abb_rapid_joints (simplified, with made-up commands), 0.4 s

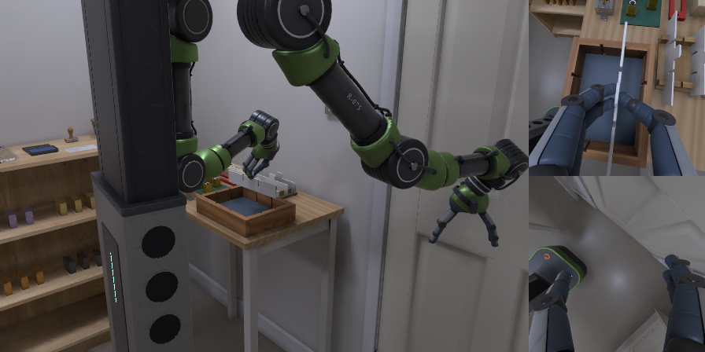R joints 6 37 52 29 -115 36, 652 -213 117, 13 10 -99, 78 -63 4, 126, tips 0 -75 146, 12 74 147, -12 74 147. L joints 19 -10 117 -20 -66 160, 409 451 155, -17 51 -85, 98 20 -8, 0, tips 0 8 144, 12 -7 146, -12 -7 146. Torso joints 739. Base. Camera -355 -880 639, 50 81 -31, 85 -52 0
T_ROB_R: MoveAbsJ [5.5,37.0,52.2,28.9,-115.4,36.1], v10, fine, tool0;
T_ROB_R: g_MoveTo 126.1;
T_ROB_R: Set_thumb [0.0,-74.8,145.6];
T_ROB_R: Set_index [11.5,73.6,146.7];
T_ROB_R: Set_middle [-11.5,73.6,146.7];
T_ROB_L: MoveAbsJ [19.4,-9.5,116.9,-20.4,-66.3,160.3], v10, fine, tool0;
T_ROB_L: g_MoveTo 0.0;
T_ROB_L: Set_thumb [0.0,8.2,144.0];
T_ROB_L: Set_index [11.5,-7.1,146.0];
T_ROB_L: Set_middle [-11.5,-6.9,145.6];
Set_torso [738.6];
Set_base [0.0,0.0,0.0];

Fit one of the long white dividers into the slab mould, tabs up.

T_ROB_R: MoveAbsJ [5.6,36.9,52.3,28.9,-115.5,36.1], v10, fine, tool0;
T_ROB_L: MoveAbsJ [18.9,-9.9,117.2,-20.8,-66.7,160.8], v10, fine, tool0;
T_ROB_L: Set_thumb [0.0,-8.9,134.4];
T_ROB_L: Set_index [11.5,7.1,139.0];
T_ROB_L: Set_middle [-11.5,6.3,139.1];
